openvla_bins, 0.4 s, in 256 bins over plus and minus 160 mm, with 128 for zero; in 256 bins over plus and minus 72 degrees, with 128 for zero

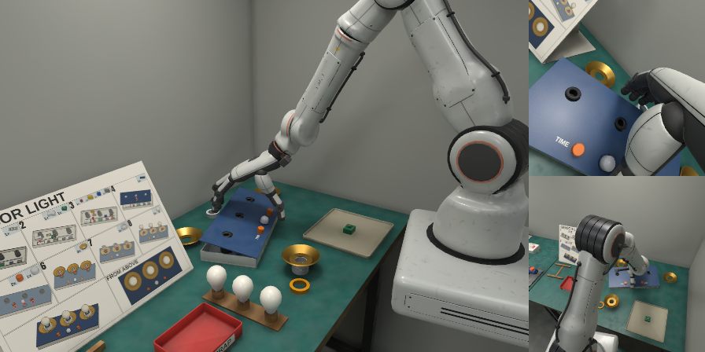R -46 106 1131, -2 93 37, -97 -11 22, 136, tips 22 -30 167, 30 163 168, 5 163 169, -18 164 164, -40 161 136. Base. Camera 594, -1 -93 -37

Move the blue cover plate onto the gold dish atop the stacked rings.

121 139 132 131 123 138 255 128 128 128 128 128 128 128 128 128 128 128 128 128 128 128 128 128 128
